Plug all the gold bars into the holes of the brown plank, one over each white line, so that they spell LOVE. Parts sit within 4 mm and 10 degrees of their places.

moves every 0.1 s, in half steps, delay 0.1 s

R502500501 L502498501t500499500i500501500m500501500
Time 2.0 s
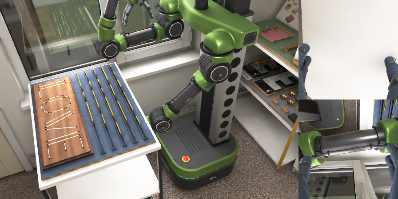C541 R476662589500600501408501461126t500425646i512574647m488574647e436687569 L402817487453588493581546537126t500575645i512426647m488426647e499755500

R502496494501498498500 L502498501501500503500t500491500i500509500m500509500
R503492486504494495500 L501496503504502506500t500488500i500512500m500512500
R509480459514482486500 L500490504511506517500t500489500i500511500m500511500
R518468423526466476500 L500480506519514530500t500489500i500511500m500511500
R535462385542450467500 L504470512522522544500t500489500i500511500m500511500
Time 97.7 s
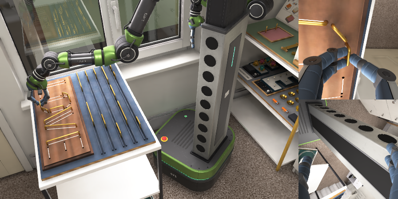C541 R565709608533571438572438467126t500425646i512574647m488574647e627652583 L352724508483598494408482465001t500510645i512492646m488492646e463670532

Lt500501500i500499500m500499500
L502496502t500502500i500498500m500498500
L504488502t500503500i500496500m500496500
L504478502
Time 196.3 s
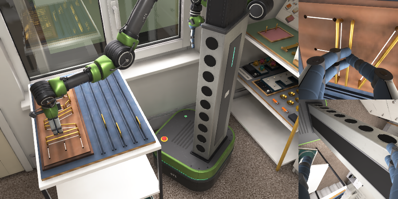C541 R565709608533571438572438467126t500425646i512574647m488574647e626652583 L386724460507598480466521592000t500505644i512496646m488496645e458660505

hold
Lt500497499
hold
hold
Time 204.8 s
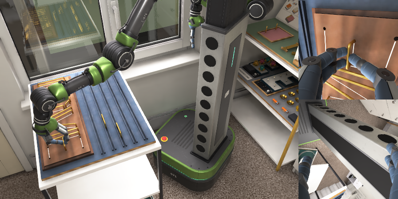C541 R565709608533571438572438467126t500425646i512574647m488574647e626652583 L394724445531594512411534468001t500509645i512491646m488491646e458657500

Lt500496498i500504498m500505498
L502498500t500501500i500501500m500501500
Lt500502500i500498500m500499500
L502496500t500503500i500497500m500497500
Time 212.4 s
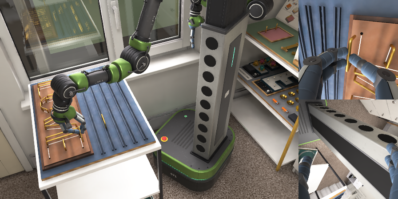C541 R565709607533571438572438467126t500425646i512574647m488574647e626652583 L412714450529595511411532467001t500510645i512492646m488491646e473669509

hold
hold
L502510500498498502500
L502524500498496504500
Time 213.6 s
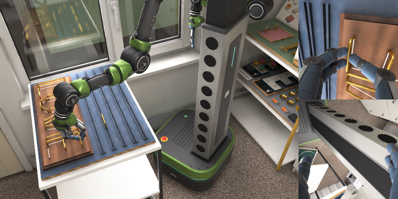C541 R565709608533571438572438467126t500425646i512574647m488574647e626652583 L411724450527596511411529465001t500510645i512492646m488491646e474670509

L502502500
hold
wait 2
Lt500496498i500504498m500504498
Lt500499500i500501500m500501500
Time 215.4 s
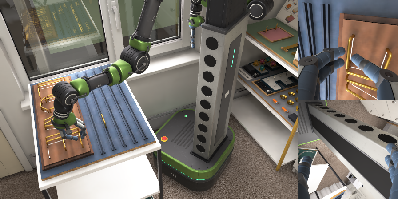C541 R565709608533571438572438467126t500425646i512574647m488574647e626652583 L410722449526596511411529465011t500515645i512486647m488486646e473669509

hold
hold
L504498502495500507500t500495500i500505500m500504500
L505496505492502515500
L505498505492502515500i500505500m500504500
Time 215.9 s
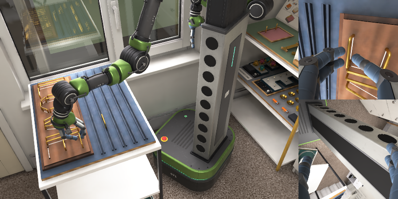C541 R565709607533571438572438467126t500425646i512574647m488574647e626652583 L410722449526596510410528465010t500514645i512487647m488487646e474669509

L504500502t500495500i500505500m500504500
L502508502t500495500i500505500m500504500
L500516502i500505500m500504500
L502528502t500499500i500501500m500502500
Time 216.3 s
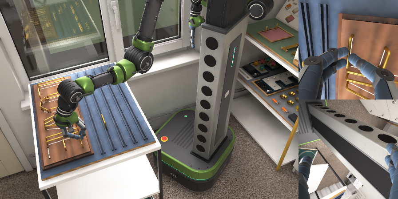C541 R565709608533571438572438467126t500425646i512574647m488574647e626652583 L411722450520598507409521465000t500509645i512492647m488491646e477672512

L503534504t500495498i500504498m500503499
L505530505
Lt500495498i500505498m500504498
Lm500504499
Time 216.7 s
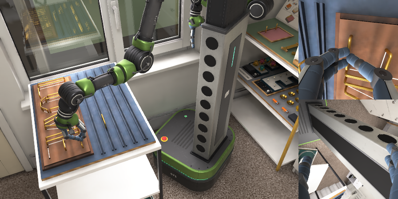C541 R565709608533571438572438467126t500425646i512574647m488574647e627652583 L410725450519598506409520465000t500505645i512494646m488493646e477672512

hold
hold
L503510504t500498499i500503499m500502499
L503498504t500501500i500501500m500501500
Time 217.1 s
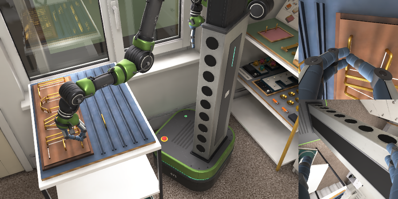C541 R566709608533571438572438467126t500425646i512574647m488574647e627652583 L410725450519598506408520465000t500505644i512494646m488493646e477672512

L503486504t500502500i500499500m500499500
L507474509502500502500t500503500i500497500m500497500
L521464527499500510500t500504500i500495500m500495500
L540460553494500519500t500510500i500490500m500490500
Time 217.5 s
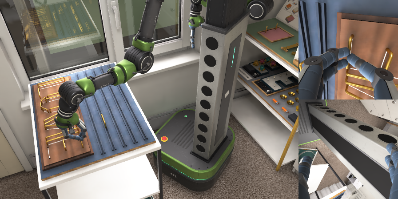C541 R565709607533571438572438467126t500425646i512574647m488574647e627652583 L411724450519598507409521465000t500507645i512493646m488493646e478672513

L569474593488500533500t500511501i500490501m500491501
L591494624482500544500t500509501i500492501m500493501
L601510640482502548500t500505501m500496501
L598518633482500546500
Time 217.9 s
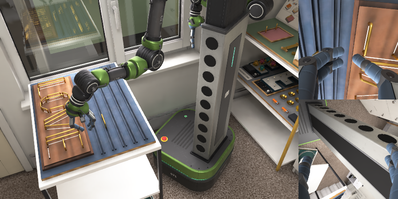C541 R565709607533571438572438467126t500425646i512574647m488574647e626652583 L419719462504600502407505465017t500517645i512483646m488483646e493678527

L574516602488500535500
L548516565491500523500t500501500i500499500m500499500
L522510531
hold
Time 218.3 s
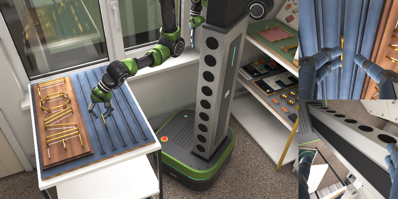C541 R565709608533571438572438467126t500425646i512574647m488574647e627652583 L432722480483598493408481466021t500519646i512482647m488482647e516678551

hold
hold
L502500502
hold
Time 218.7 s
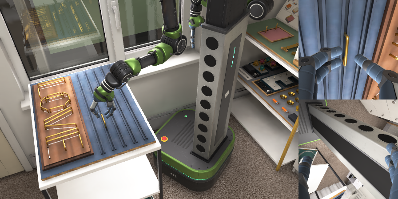C541 R565709608533571438572438467126t500425646i512574647m488574647e627652583 L433723481481598492408479466022t500520646i512481647m488481647e519678554

L500506502t500495500i500505500m500506500
L500518500
L498526500t500495500i500505500
L500526500500498502500t500495500i500505500m500506500
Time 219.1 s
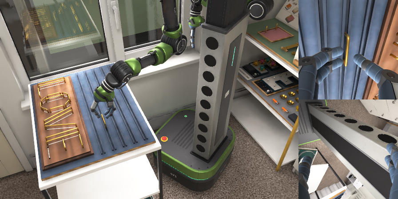C541 R565709608533571438572438467126t500425646i512574647m488574647e627652583 L433724481481598492408479466015t500517646i512484647m488485647e519678554

L500518502t500495500i500505500m500506500
Lt500495500i500505500m500506500
L500504500500500500500t500495500i500506500m500506500
Lt500499500i500506500m500501500
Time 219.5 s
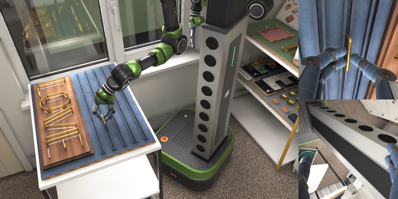C541 R565709608533571438572438467126t500425646i512574647m488574647e627652583 L433727481480598492409479465004t500512646i512489647m488491647e519678554

Lt500498499i500501499m500502499
Lt500494497i500503498m500505497
L500494500t500489495i500505497m500508496
L500480500t500488495i500508497m500510496
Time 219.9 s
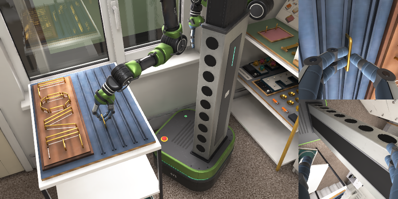C541 R565709608533571438572438467126t500425646i512574647m488574647e627652583 L433727481480598492409479465002t500511646i512491647m488492647e519678554

L498462498
L493444495i500508496
L474436481
L447440459
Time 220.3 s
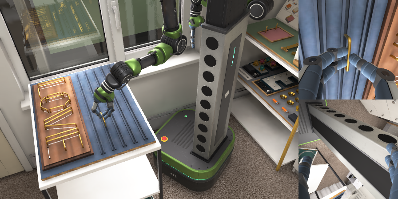C541 R565709608533571438572438467126t500425646i512574647m488574647e627652583 L432723481480598492409479465001t500509645i512491647m488492647e518678554

L416456433
L386476409
L368490393
L357494385
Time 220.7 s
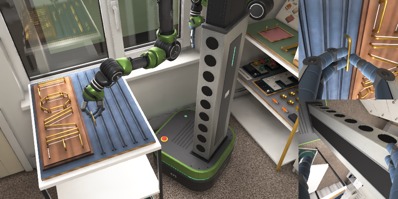C541 R565709608533571438572438467126t500425646i512574647m488574647e627652583 L421715472480598492409479465000t500509645i512492646m488492647e508680542

L355496383
L353496385
L364496392
L379496404
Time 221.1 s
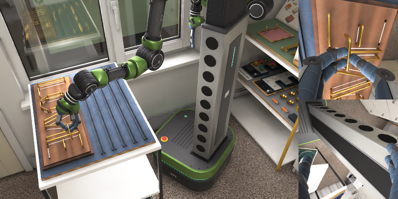C541 R565709607533571438572438467126t500425646i512574647m488574647e627652583 L398715453481598493408480465000t500509645i512492646m488492647e487677522

L408496426
L439496452
L469498474
hold
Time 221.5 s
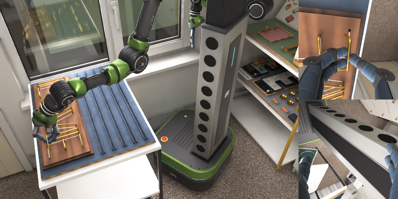C541 R565709607533571438572438467126t500425646i512574647m488574647e626652583 L381714439481598493408480465000t500509645i512492646m488492647e471668508

hold
L500498500
hold
hold
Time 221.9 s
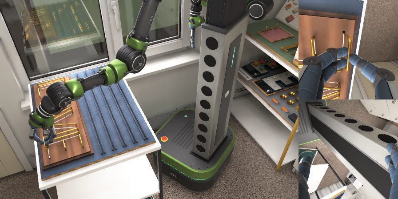C541 R565709608533571438572438467126t500425646i512574647m488574647e626652583 L379714438480598493409479465000t500509645i512492646m488492647e470667507

L502510502499502506500
L504522502499504510500
L506534503499504510500
L504536502499504508500
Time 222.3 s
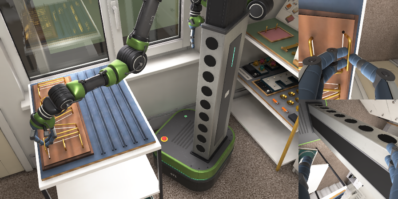C541 R565709608533571438572438467126t500425646i512574647m488574647e626652583 L379717438477597492409476467000t500509645i512492646m488492647e470667507

L504532500
L502526500
L502522502
L500518502
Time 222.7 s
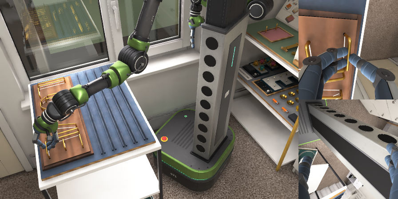C541 R565709608533571438572438467126t500425646i512574647m488574647e626652583 L379722438475596493409474468000t500509645i512492646m488492647e472668507

hold
hold
hold
L502500500
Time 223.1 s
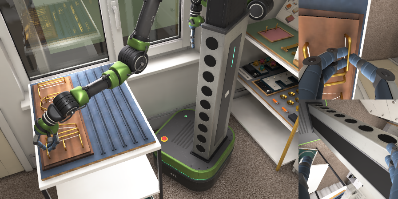C541 R565709608533571438572438467126t500425646i512574647m488574647e626652583 L379724438475596493409474468000t500509645i512492646m488492647e472668507

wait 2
Lt500495498i500504499m500505498
L502498502t500499500i500501500m500501500
L504490502t500502500i500498500m500498500
L506482503t500503500i500497500m500497500
L504482502t500504499i500496499m500496499
L504486502t500503500i500497500m500495500
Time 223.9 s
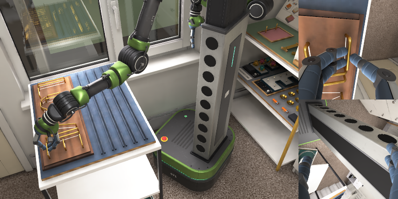C541 R565709608533571438572438467126t500425646i512574647m488574647e626652583 L379724438475596493409474468004t500511646i512490647m488491647e472668508

Lt500502500m500496500
Li500498500m500498500
Lt500501500i500499500
hold
L498498500503500490500t500496500i500504500m500506499
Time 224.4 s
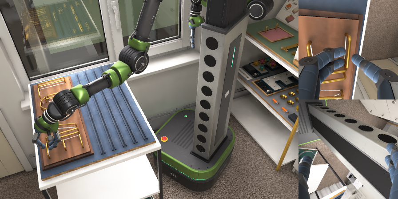C541 R565709608533571438572438467126t500425646i512574647m488574647e626652583 L380722438475596493409474468011t500514645i512487646m488486647e472668508

L494498499507496473500m500505500
L492496499510496465500m500505500
L494498501508496471500t500495500i500504500m500505500
L498502502i500504500m500505500
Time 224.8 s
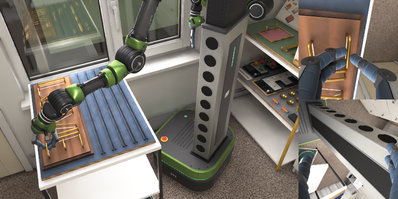C541 R565709608533571438572438467126t500425646i512574647m488574647e626652583 L379722438485599495407484466004t500511645i512490646m488490647e468665505

L502508502t500495500i500504500m500505500
L504518502i500504500m500503500
L506530503t500495498i500504499m500504498
L504534502t500495498m500504498
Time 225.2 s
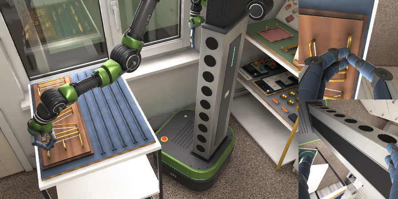C541 R565709608533571438572438467126t500425646i512574647m488574647e626652583 L379723438492600497407492465000t500507645i512494646m488495647e464663503

Lt500495498i500503499m500505498
Li500503499
hold
hold
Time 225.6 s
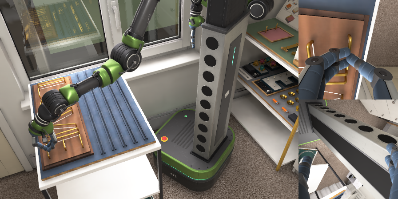C541 R566709608533571438572438467126t500425646i512574647m488574647e627652583 L379724438491600496407490465000t500505645i512495646m488496646e464663503

L503510504m500504499
L503496504t500504500i500495500m500496500
L503478504t500518501i500483501m500484501
L504456502t500521501i500473501m500479501
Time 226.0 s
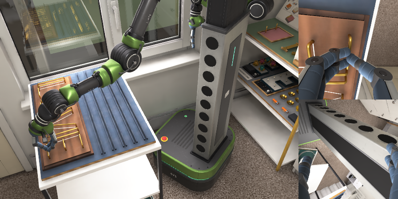C541 R565709608533571438572438467126t500425646i512574647m488574647e627652583 L379724438491600497407491465000t500506645i512495646m488496646e464663503

L504418502t500525501m500475501
L510384503t500516500i500484500m500482500
L527360509
L553350515500500498500
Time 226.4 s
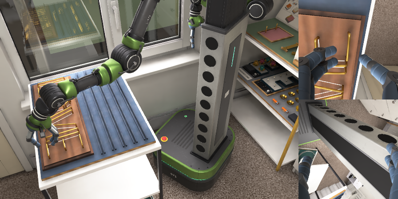C541 R565709607533571438572438467126t500425646i512574647m488574647e626652583 L380714438492600497407491465043t500531646i512470647m488472647e465664504

L597360528503500494500i500499500
L640376540503500492500
L675414550505500491500
L691446556505500491500
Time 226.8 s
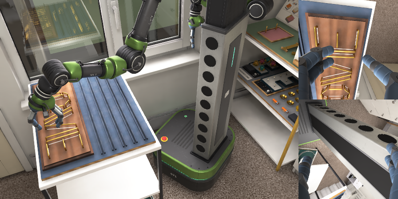C541 R565709607533571438572438467126t500425646i512574647m488574647e626652583 L392692442493600497407493465050t500534646i512467647m488467647e471667506

L681476553505500491500
L656490546503500490500
L609498534
L568500521
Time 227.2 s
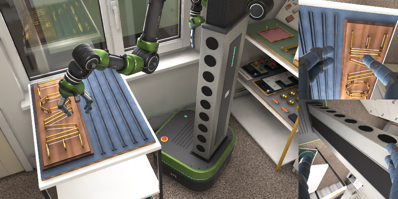C541 R565709608533571438572438467126t500425646i512574647m488574647e627652583 L421685450497600499406497465050t500534646i512467647m488467647e485674514

L533500512
hold
hold
hold
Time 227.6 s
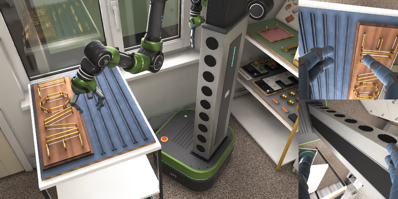C541 R565709608533571438572438467126t500425646i512574647m488574647e627652583 L429685452499600499406499465050t500534646i512467647m488467647e489676517

hold
hold
hold
hold
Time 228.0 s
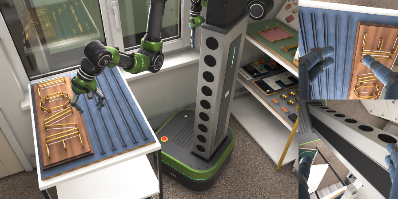C541 R565709608533571438572438467126t500425646i512574647m488574647e627652583 L429685452500600500406499465050t500534646i512467647m488467647e489676517

hold
hold
hold
hold
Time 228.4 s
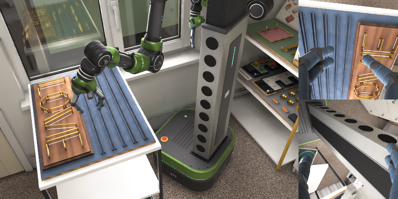C541 R565709608533571438572438467126t500425646i512574647m488574647e627652583 L429685452500600500406499465050t500534646i512467647m488467647e489676517

done
